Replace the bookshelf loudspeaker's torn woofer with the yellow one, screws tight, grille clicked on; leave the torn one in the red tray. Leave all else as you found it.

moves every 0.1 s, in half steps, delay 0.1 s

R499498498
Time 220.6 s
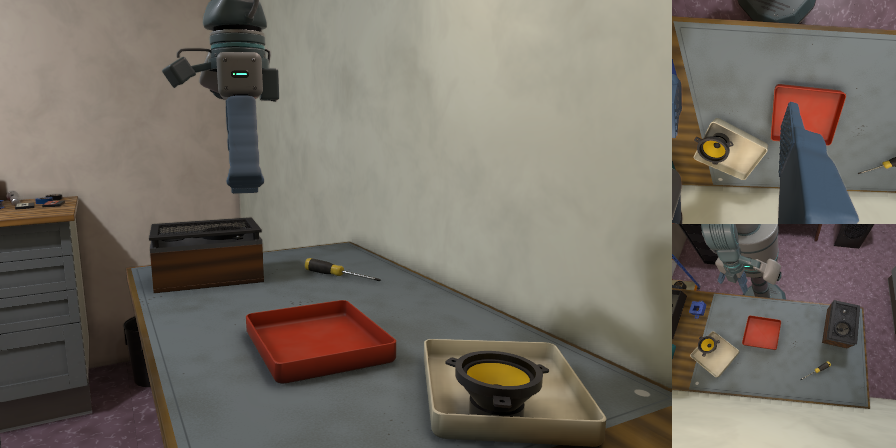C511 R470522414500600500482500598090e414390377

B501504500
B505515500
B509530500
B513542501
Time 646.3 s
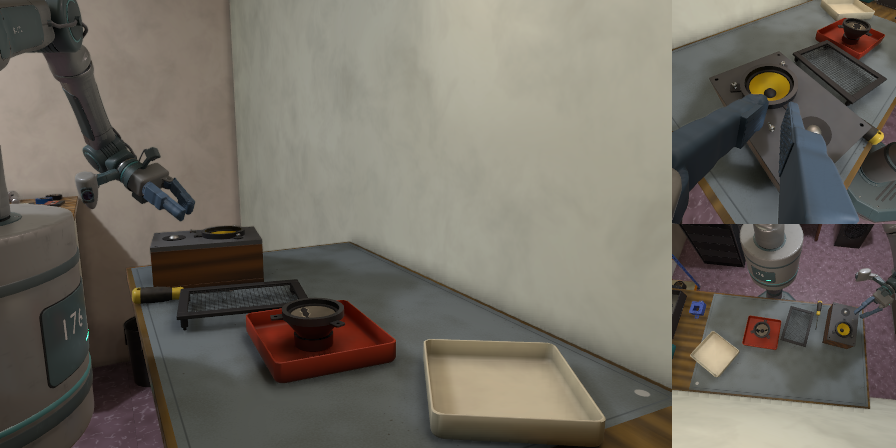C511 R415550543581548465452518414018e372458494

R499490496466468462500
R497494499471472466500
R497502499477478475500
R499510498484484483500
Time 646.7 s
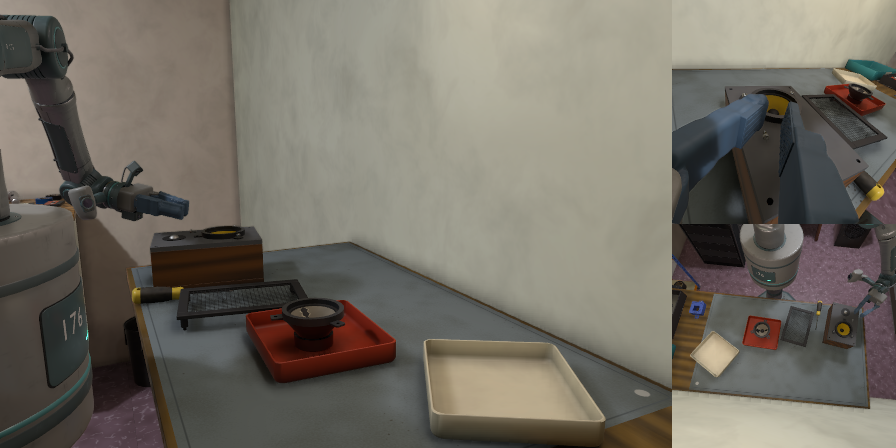C511 R414548543596516478477505403018e364468495

R499516498489490487500
R501518497
R501516497
R501508497
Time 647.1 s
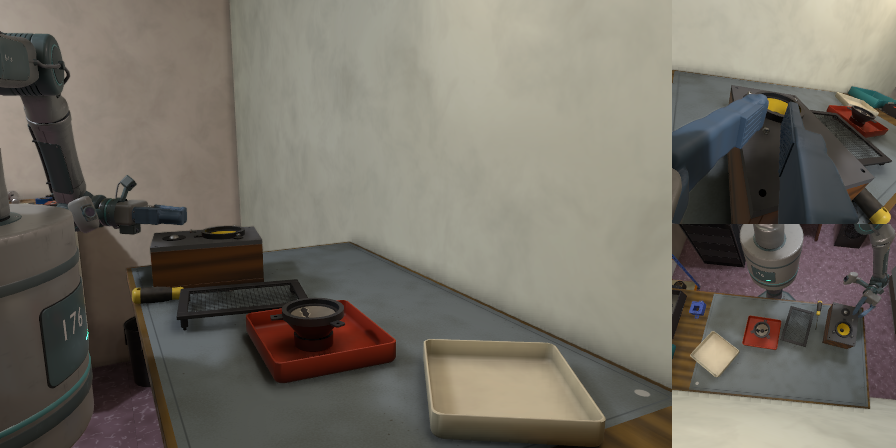C511 R414552544599505485486497401018e362474495

hold
hold
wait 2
R506498498
R510498498
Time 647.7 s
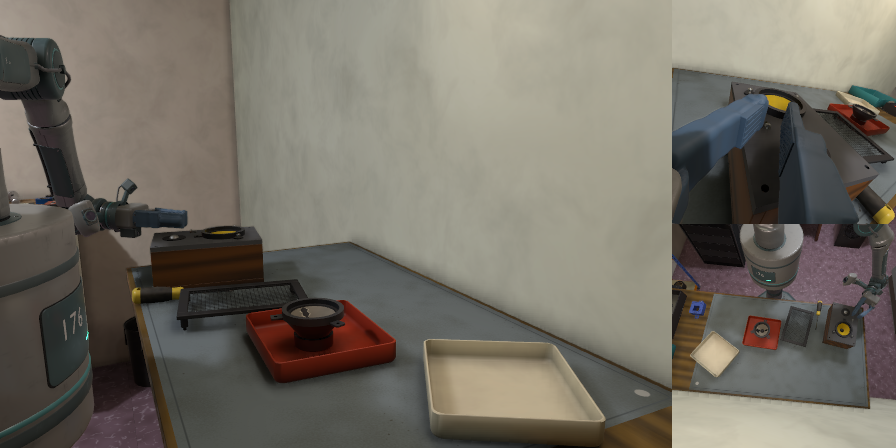C511 R414553544599505485485497401018e362476495

R516498498
R518500497
R518500497
R516500498
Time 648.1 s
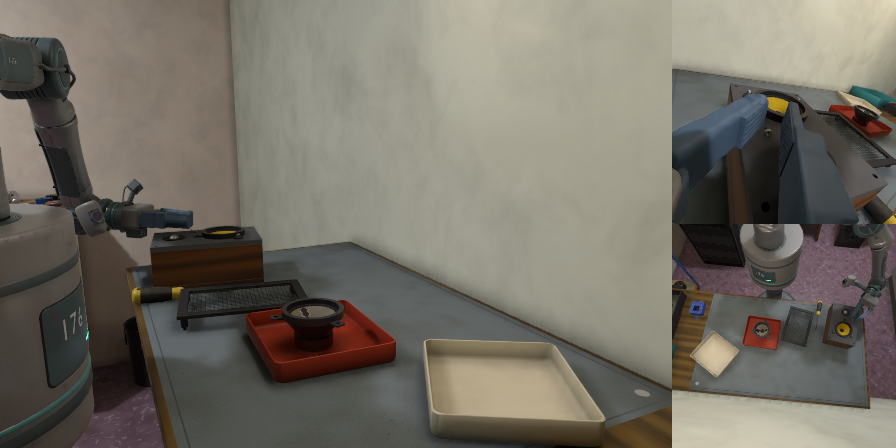C511 R418554544599505485485498401018e364476496

R513502499
R508504499
R504504499
R501504497
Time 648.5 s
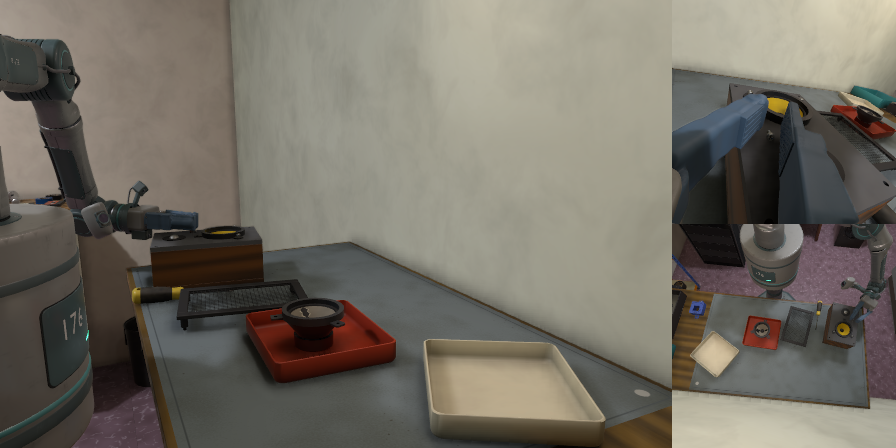C511 R420555544599505485485497401018e366476496

hold
hold
hold
R499498498
R499500498
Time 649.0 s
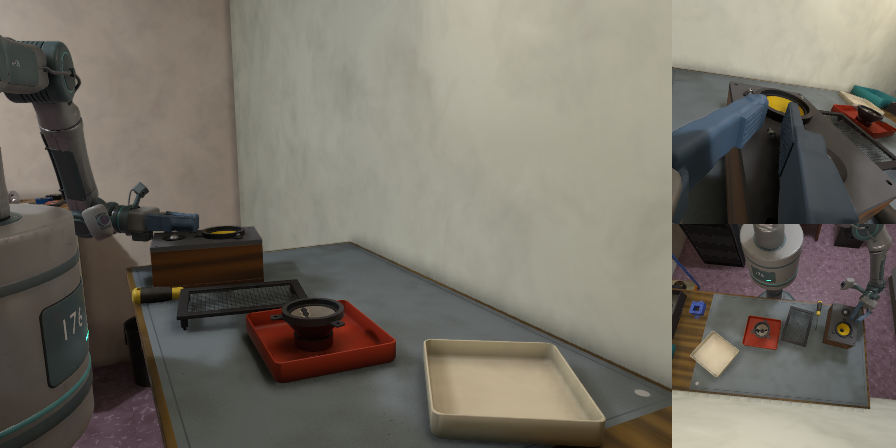C511 R420555544599505485485498401018e366477496

R499500496
R499500496
R499500498
R499502498
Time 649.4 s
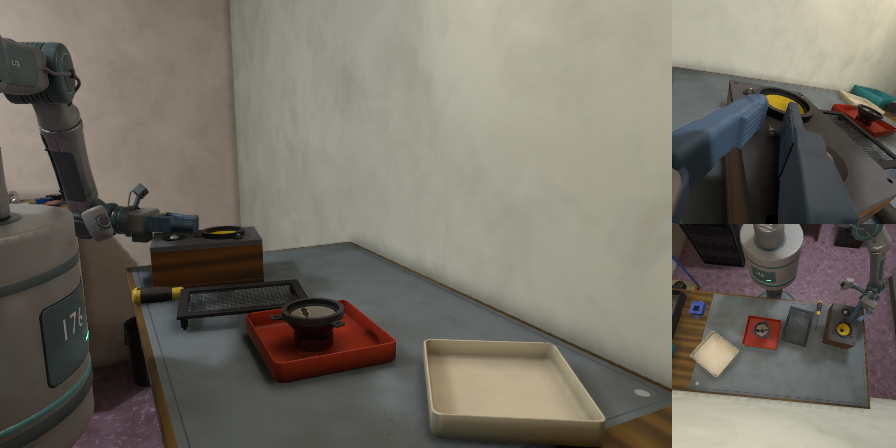C511 R420556544599505485485498401018e366478496

R499502498
R499498498
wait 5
R499496498
hold
R500496500
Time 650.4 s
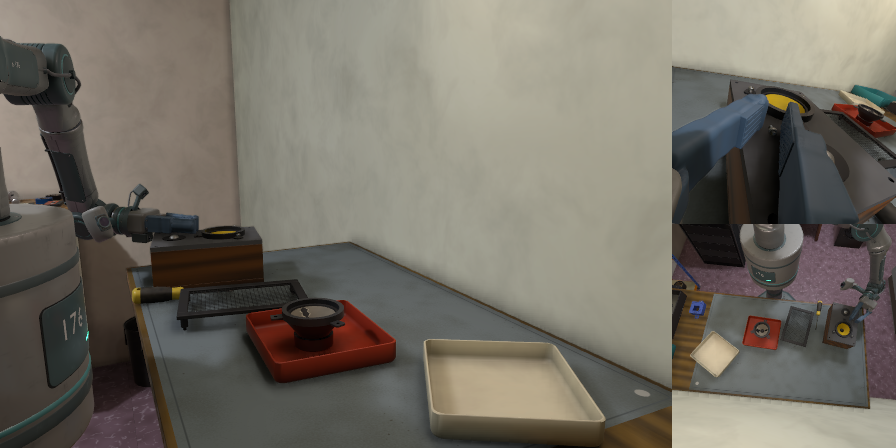C511 R420556544599505485485498401018e366478496

hold
R500496500
R501496502
R500498500
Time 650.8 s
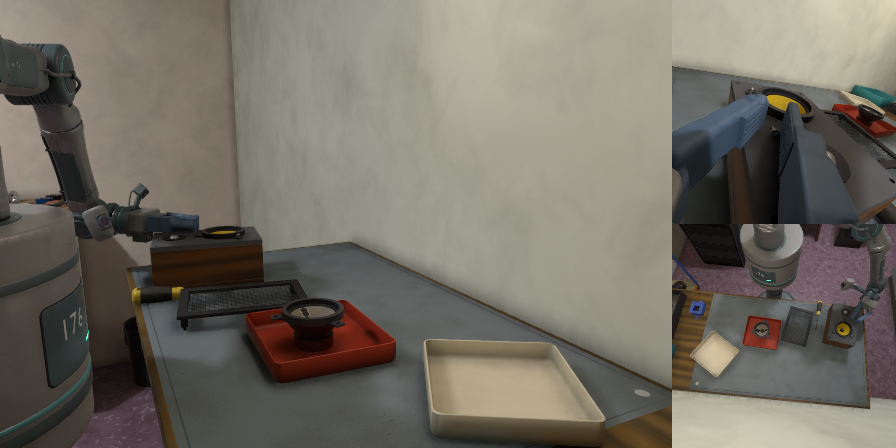C511 R420556544599505485485497401018e366478496

hold
hold
R499498498
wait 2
R499498498500500500490
hold
